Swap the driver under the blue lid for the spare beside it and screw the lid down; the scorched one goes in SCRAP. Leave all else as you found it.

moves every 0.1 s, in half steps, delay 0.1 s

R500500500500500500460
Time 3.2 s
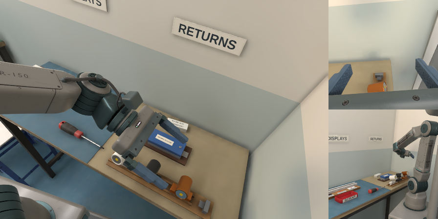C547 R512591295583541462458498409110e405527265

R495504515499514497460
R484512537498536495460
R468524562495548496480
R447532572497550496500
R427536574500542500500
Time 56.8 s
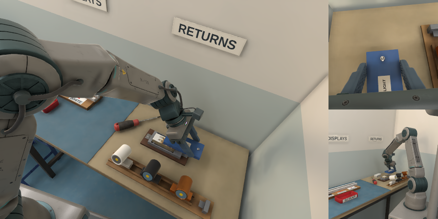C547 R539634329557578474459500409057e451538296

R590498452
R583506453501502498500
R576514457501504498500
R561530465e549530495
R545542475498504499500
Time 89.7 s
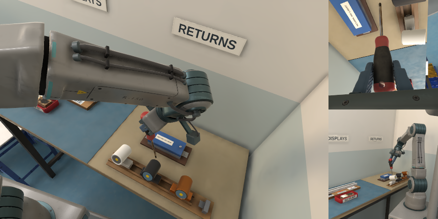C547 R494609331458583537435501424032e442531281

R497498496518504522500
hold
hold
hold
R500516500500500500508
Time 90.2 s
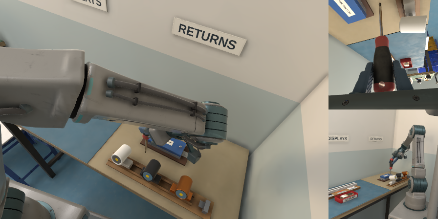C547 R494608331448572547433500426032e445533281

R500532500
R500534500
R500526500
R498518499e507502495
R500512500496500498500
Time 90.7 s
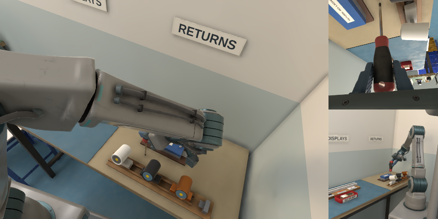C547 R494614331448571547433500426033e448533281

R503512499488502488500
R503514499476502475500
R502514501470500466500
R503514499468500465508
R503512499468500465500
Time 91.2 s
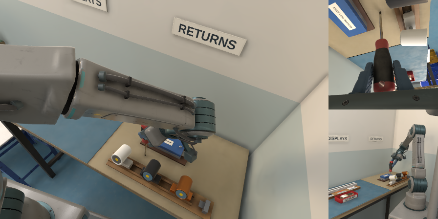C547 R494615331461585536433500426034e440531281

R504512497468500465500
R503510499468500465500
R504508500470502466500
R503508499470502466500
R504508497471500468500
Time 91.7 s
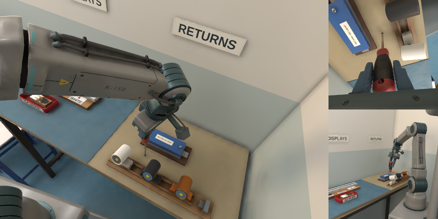C547 R494616330488599511432500426034e430528281

R503508499482500478500
R503506499492500489500
hold
hold
R500474500498500499490
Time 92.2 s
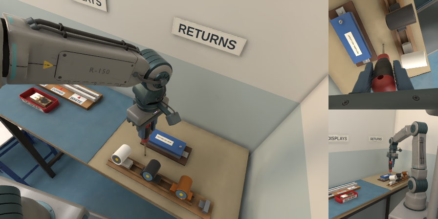C547 R495616330500600500433500426034e427528280

R504442500498496499500
R521418503500480500500
R543422507500458500500
R575448514500432500500
R593474518500412500500
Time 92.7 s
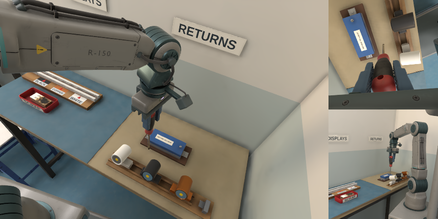C547 R501601331500600500449500414033e431529282

R598488518500408500500
R588494516501416498500
R564504511501438498500
R541516507501460498500
R520514505501480498500
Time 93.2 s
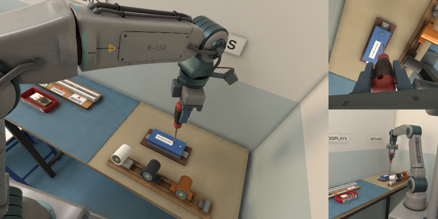C547 R521600335499600500514500401033e447535289

hold
R500500500
hold
hold
hold
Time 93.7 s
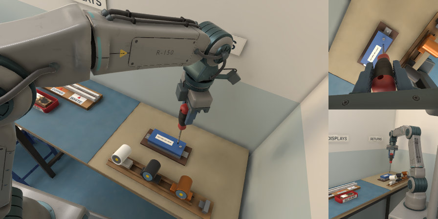C547 R523601335500600500519500402033e448535289

R511500501
R520504501
R520510501
R511514501
R504512500
R500514500
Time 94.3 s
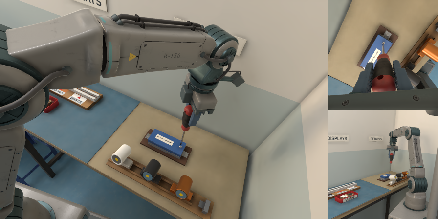C547 R526603336500600500519500402033e451536290

R500514500
R500512500
R500508500
hold
hold
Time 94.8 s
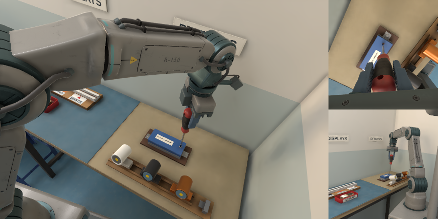C547 R526605335500600500519500402033e451536290

R502506501500550500500
R502506501500598500500
R502506501500624500500
R502506501500626500500
R502506501500626500500
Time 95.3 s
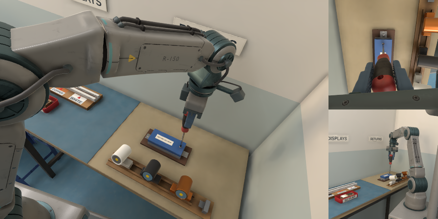C547 R526605335500600500446500416033e450536293

R500506500500626500500
R501506498500626500500
R501508498502626501500
R501506498501626503500
R500504500499626502500
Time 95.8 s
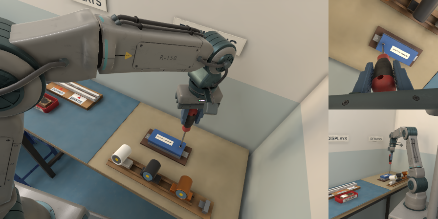C547 R526605335500600501400500509033e448536296

R500506500499626502500
R500506500499626502500
R500506500499626502500
R500506500499626502500
R500506500499626502500
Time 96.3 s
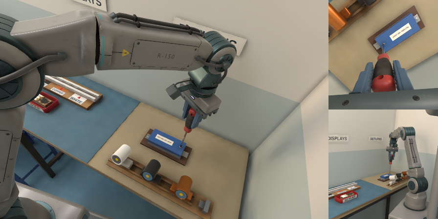C547 R527605335500600500453500588033e447537299

R498506499499626502500
R499506502499626502500
R497506501499626502500
R500506500501626503500
R500506500501626503500
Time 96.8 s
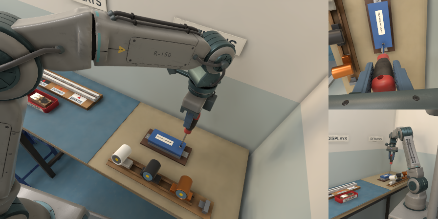C547 R526605335500600500566500575033e444538304

R499506502499626502500
R498506504499626502500
R499506502499626502500
R499506502502626501500
R499506502502626501500
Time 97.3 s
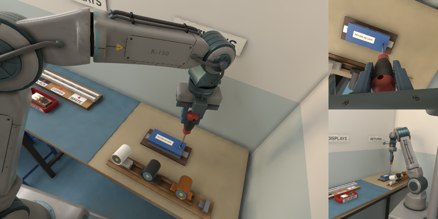C547 R526605335500600500597500475033e442540310

R499506502502626501500
R501506503501626503500
R501504503501618503500
R499494502500576500500
R499484502500524500500
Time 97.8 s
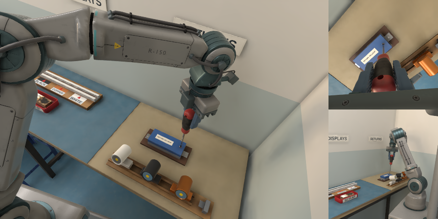C547 R526605335500600500534500406033e440542316

R499478502500460500500
R500484500500412500500
R499490497501386498500
R499490497501382498500
R499494497500382500500
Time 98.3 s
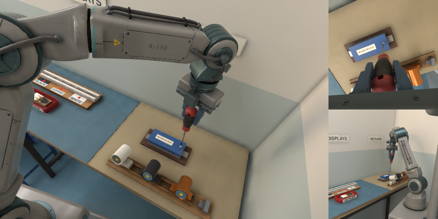C547 R526602335500600500586500450033e441540310

R500496500498382499500
R501500498498380499500
R501498498501380498500
R501500498500380500500
R502500501500382500500
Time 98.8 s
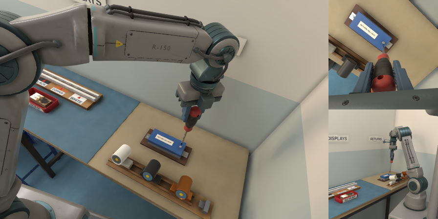C547 R526601335500600500587500550033e444538305

R502500501498382499500
R502498501499382497500
R502498501501380498500
R502500501500380500500
R502500501498380499500
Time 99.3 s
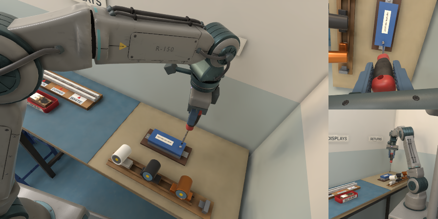C547 R527601335500600500500500600033e446537300

R499500502498382499500
R499498502498382499500
R499498502500380500500
R498498504501380498500
R497498501501380498500
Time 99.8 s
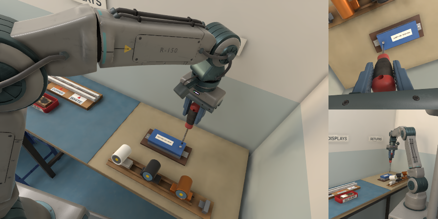C547 R527601336500600500413500550033e448537297

R497500501499382497500
R497500501498382499500
R497500501498380499500
R497500501500380500500
R496500500500380500500
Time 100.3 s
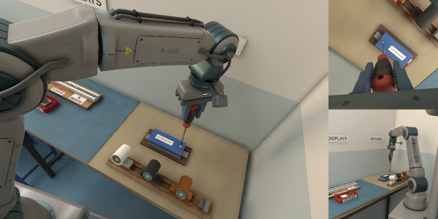C547 R526601336500600500414500449033e449536294

R496500498499382497500
R496498498499382497500
R497498496500380500500
R498500495500380500500
R498500495500388500500
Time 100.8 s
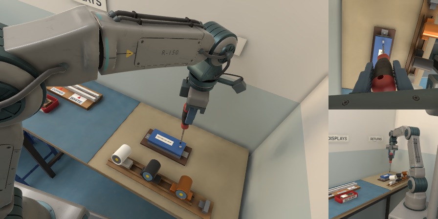C547 R525601335500600500501500400033e450536290

R499498497501428498500
R500498500500470500500
hold
hold
R504508502
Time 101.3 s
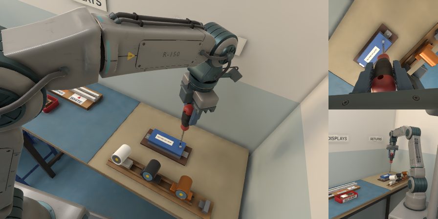C547 R525601335500600500533500406033e450536289

R508516502
R508520502
R503516499
R500512500
R500512500500508500500
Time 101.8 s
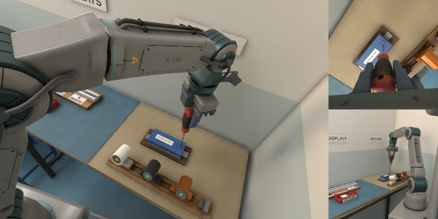C547 R526605335500600500533500406033e452536290

R500508500500550500500
R500504500500596500500
R500504500500622500500
R502504501500628500500
R500504500500628500500
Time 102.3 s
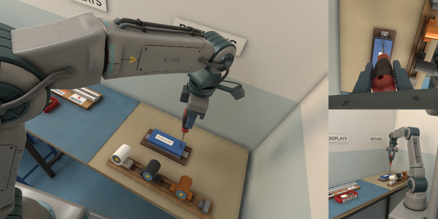C547 R526606335500600500458500409033e450536292

R502504501500628500500
R500504500500628500500
R500504500502630501500
R501504498502630501500
R502506501499628502500
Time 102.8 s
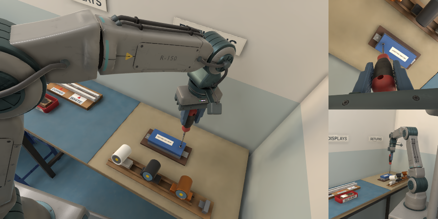C547 R526606335500600501401500488033e449536294

R502504501499628502500
R500506500499630502500
R498506499500630500500
R500506500500628500500
R500506500499628502500
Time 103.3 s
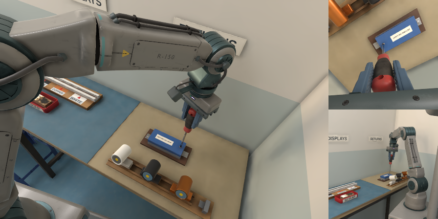C547 R526606335500600500455500589033e446537299

R500506500501630503500
R500506500499630502500
R499506502499628502500
R499506502499628502500
R500506500501628503500e489508528
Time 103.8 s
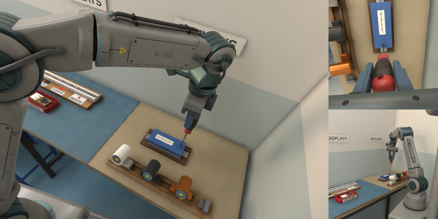C547 R526606335500600500561500579033e445538303

R500506500501630503500
R499506502499630502500
R498506504499628502500
R499506502500628500500
R499506502500628500500
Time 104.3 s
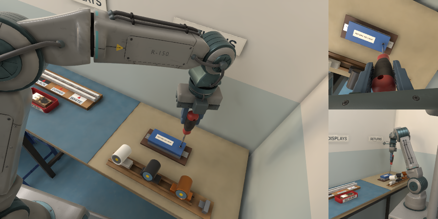C547 R526606335500600500598500479033e442540310

R499506502501630503500
R499506502501630503500
R499504502499620502500
R498494504500578500500
R499482502500526500500
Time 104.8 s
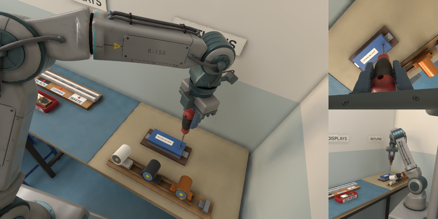C547 R526605335500600500535500407033e440543317

R500478500500460500500
R499484497500412500500
R500490500500386500500
R498492499501382498500
R499494497501380498500
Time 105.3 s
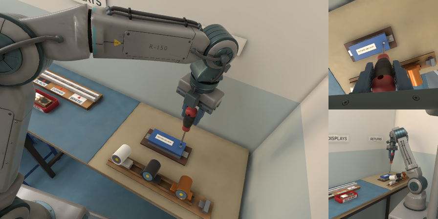C547 R526602335500600500587500451033e442540311

R499496497501382498500
R501498498498382499500
R502500501498380499500
R502500501498380499500
R503500499500382500500
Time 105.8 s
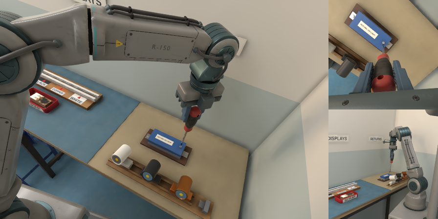C547 R526601335500600500591500542033e443538306

R501498498500382500500
R501498498501380498500
R502498501499380497500
R501500503498382499500
R501500503498382499500
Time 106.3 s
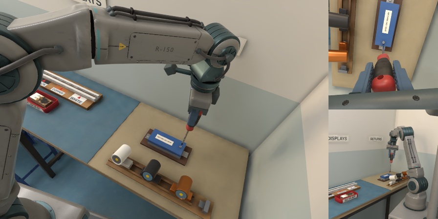C547 R527601335500600500499500600033e446537301

R501500503500380500500
R499498502500380500500
R499500502498380499500
R499500502499382497500
R496498503501382498500
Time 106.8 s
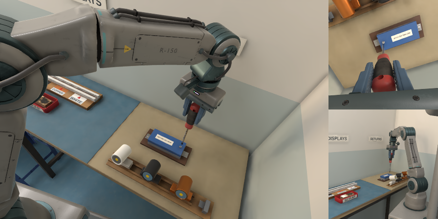C547 R527602336500600500413500548033e448537297

R497498501500380500500
R497500501498380499500
R497500501499382497500
R496500500501382498500
R496498498500380500500
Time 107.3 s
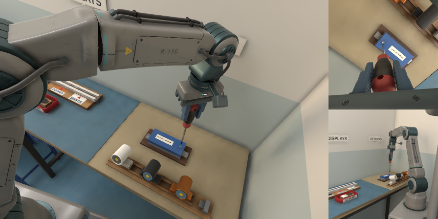C547 R526601336500600500414500449033e449536294

R496500498498380499500
R496500498498380499500
R497500496499380497500
R500498496501382498500
R500498496500390500500
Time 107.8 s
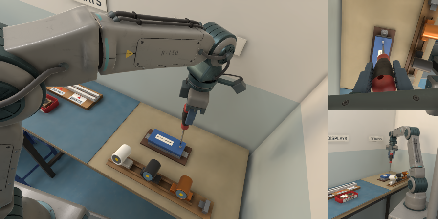C547 R525601335500600500502500400033e450536290

R499498497500428500500
R500500500500470500500
R497500501500494500500
hold
R500500500
R504506502
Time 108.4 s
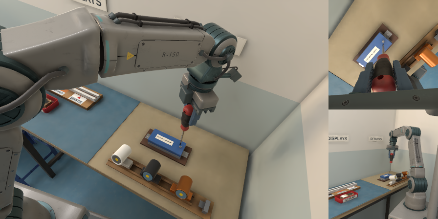C547 R525601335500600500534500406033e450536289

R507514503
R505518503
R502516501
R500514500
R500512500500508500500
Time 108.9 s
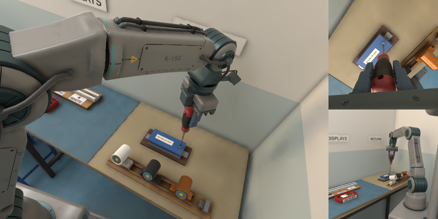C547 R526605336500600500534500406033e451536290

R500508500500550500500
R500504500502596501500
R502504501501622503500
R502504501501628503500
R500504500502628501500
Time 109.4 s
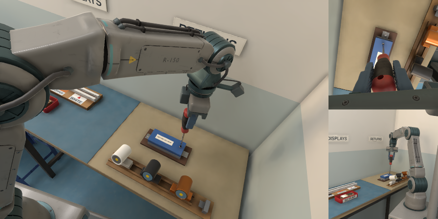C547 R526606335500600500480500402033e451536291

R500504500500628500500
R500504500500628500500
R502504501501630503500
R500504500502630501500
R500504500502630501500
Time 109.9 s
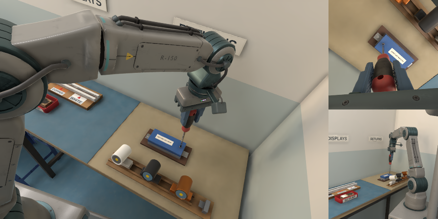C547 R526606335500600500403500475033e449537295

R500504500499628502500
R500504500501628503500
R500504500501630503500
R498506499500630500500
R500506500499630502500
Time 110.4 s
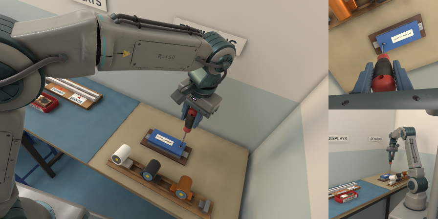C547 R526606335500600500445500583033e446537299

R500506500501628503500
R500506500501628503500
R497506501499630502500e490506526
R499506502499630502500
R499506502501630503500
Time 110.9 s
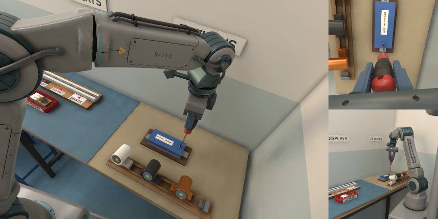C547 R526606335500600500551500586033e444538304

R500506500501628503500
R499506502501628503500
R499506502501628503500
R499506502501630503500
R499506502502630501500
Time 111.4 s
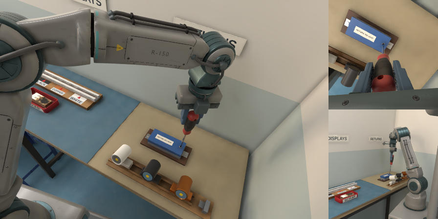C547 R526606335500600500600500491033e442540310

R498506504499630502500
R498506504499628502500e490518540
R499504502501620503500
R499494502502580501500
R499482502500526500500
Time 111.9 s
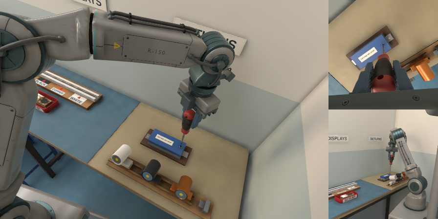C547 R526606335500600500540500408033e440543318

R497478501500458500500
R499484497500408500500
R499490497500384500500
R501492498501380498500
R501494498501378498500
